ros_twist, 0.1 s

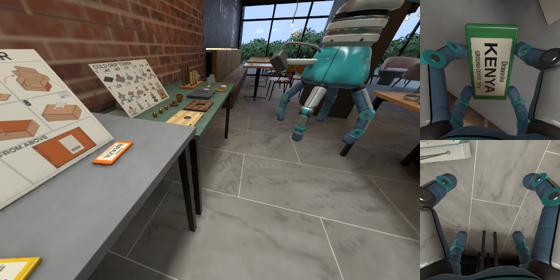R 408 -194 923, 0 0 -100, 64 -77 0, 101, tips 0 -57 123, 57 0 123, 0 57 123, -57 0 123. L 272 724 859, 1 -1 -100, -13 -99 1, 74, tips 0 45 123, 41 0 123, 0 -42 123, -43 0 123. Base. Head 0 33. Camera 166 0 1045, 84 0 -54, 0 -100 0

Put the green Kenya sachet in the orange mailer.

right_twist: {linear: {x: 0.000, y: 0.000, z: 0.000}, angular: {x: 0.00, y: 0.00, z: 0.00}}
right_gripper: {position: 0.101}
right_thumb: {thumb_x: 0.000, thumb_y: 0.000, thumb_z: 0.000}
right_index: {index_x: 0.000, index_y: 0.000, index_z: 0.000}
right_middle: {middle_x: 0.000, middle_y: 0.000, middle_z: 0.000}
right_ring: {ring_x: 0.000, ring_y: 0.000, ring_z: 0.000}
left_twist: {linear: {x: 0.003, y: -0.002, z: 0.185}, angular: {x: 0.00, y: 0.00, z: 0.00}}
left_gripper: {position: 0.059}
left_thumb: {thumb_x: 0.000, thumb_y: 0.000, thumb_z: 0.000}
left_index: {index_x: 0.000, index_y: 0.000, index_z: 0.000}
left_middle: {middle_x: 0.000, middle_y: 0.000, middle_z: 0.000}
left_ring: {ring_x: 0.000, ring_y: 0.000, ring_z: 0.000}
cmd_vel: {linear: {x: 0.000, y: 0.000}, angular: {z: 0.00}}
head: {pan: 0.00, tilt: 0.00}
